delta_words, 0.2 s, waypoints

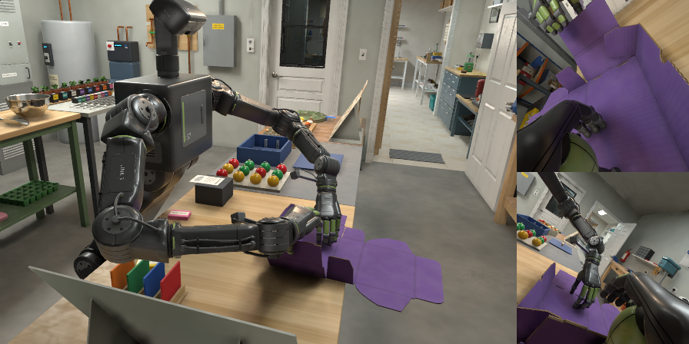R 117 485 873, 22 82 53, 46 -57 68, 74, tips 16 0 124, 21 89 126, 4 90 125, -13 90 122, -27 89 109. L 209 600 1075, 0 100 0, 7 0 100, 58, tips 15 -10 124, 21 -82 125, 4 -83 125, -12 -83 122, -27 -83 111. Base. Camera 617, 1 34 94, 100 -3 0

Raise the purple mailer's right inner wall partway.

R right 17 up 17 away 35 tipleft 1 open 5t498498500i500505500m500504500r500504500l499506498 L left 1 down 14 away 2 tipaway 0 close 2t500496500i500497500m500499501r500500500l499497498 B500500500
